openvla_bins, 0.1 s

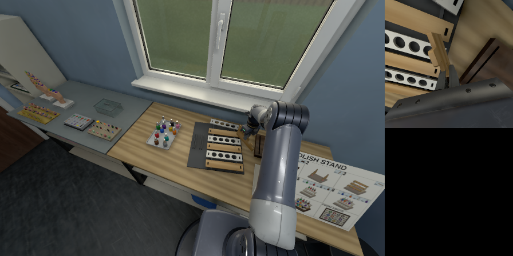R 349 62 903, 0 66 75, 90 -32 29, 5. Base. Camera 810, 0 -66 -75

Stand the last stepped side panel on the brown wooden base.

140 129 128 128 142 144 0 128 128 128
